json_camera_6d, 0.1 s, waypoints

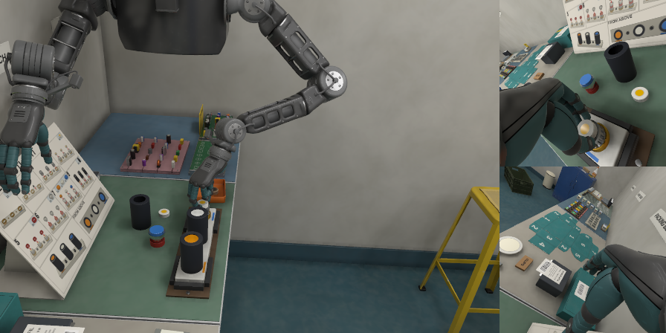R -425 12 892, -5 87 48, -3 48 -88, 96, tips 15 -12 123, 21 106 124, 4 106 125, -13 107 122. L -139 101 1300, -5 87 49, 60 -36 71, 26, tips 15 -23 125, 24 -64 126, 6 -65 125, -11 -43 55. Base. Camera 1626, 5 -87 -48
{"right": {"position": [-0.425, 0.012, 0.892], "rotation": [0.998, 0.057, -0.002, -0.029, 0.483, -0.875], "gripper": 0.096, "thumb": [0.015, -0.012, 0.123], "index": [0.021, 0.106, 0.124], "middle": [0.004, 0.106, 0.125], "ring": [-0.013, 0.107, 0.122]}, "left": {"position": [-0.139, 0.101, 1.300], "rotation": [-0.799, -0.327, 0.505, 0.599, -0.364, 0.713], "gripper": 0.026, "thumb": [0.015, -0.023, 0.125], "index": [0.024, -0.064, 0.126], "middle": [0.006, -0.065, 0.125], "ring": [-0.011, -0.043, 0.055]}, "base": [0.000, 0.000, 0.000]}

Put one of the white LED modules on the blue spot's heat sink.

{"right": {"position": [-0.425, 0.012, 0.893], "rotation": [0.998, 0.056, -0.002, -0.029, 0.483, -0.875], "gripper": 0.096, "thumb": [0.015, -0.012, 0.123], "index": [0.021, 0.106, 0.124], "middle": [0.004, 0.106, 0.125], "ring": [-0.013, 0.107, 0.122]}, "left": {"position": [-0.139, 0.103, 1.301], "rotation": [-0.802, -0.324, 0.502, 0.595, -0.364, 0.716], "gripper": 0.011, "thumb": [0.016, -0.034, 0.123], "index": [0.023, -0.056, 0.124], "middle": [0.006, -0.062, 0.125], "ring": [-0.010, -0.042, 0.056]}, "base": [0.000, 0.000, 0.000]}
